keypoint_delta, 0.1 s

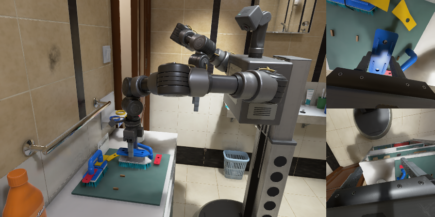R 168 321 1012, 0 100 0, -7 0 -100, 110. L -116 485 835, 0 100 1, 15 -1 99, 51. Base. Camera 568, 1 32 95, 100 -3 0

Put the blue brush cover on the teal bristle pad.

R500500500 L504501505499501488502500507 B500500500
